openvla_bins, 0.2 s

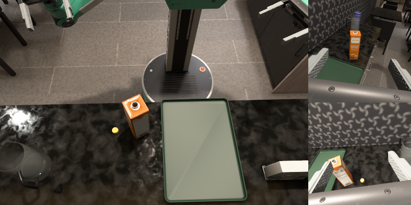R -290 -227 597, 28 96 -7, -96 27 -5, 101. L 351 -222 630, -91 40 8, -31 -81 49, 110. Camera 867, -1 -46 -89

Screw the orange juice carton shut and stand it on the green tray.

137 149 143 135 121 127 225 109 141 137 133 135 123 255
